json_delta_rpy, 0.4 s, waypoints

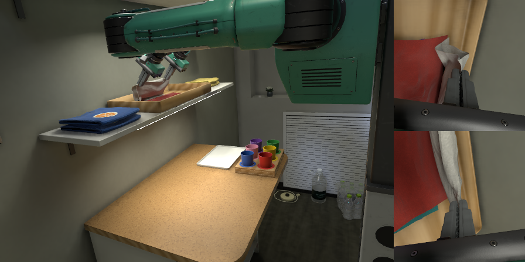R 774 -222 489, 67 4 -74, 74 3 67, 2. L 769 -31 489, 67 3 -74, 74 4 67, 2. Base. Camera -31 801 601, 52 -80 -30, -85 -52 -10

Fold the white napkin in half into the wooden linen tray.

{"right": {"position": {"x": -22.3, "y": -1.9, "z": -15.0}, "rotation": {"roll": 0.0, "pitch": -0.1, "yaw": -0.2}, "grip": 0.04}, "left": {"position": {"x": -22.3, "y": -1.9, "z": -15.0}, "rotation": {"roll": 0.4, "pitch": -0.2, "yaw": 0.0}, "grip": 0.00}, "base": {"forward": 0.0, "left": 0.2, "turn_left": 0.0}}
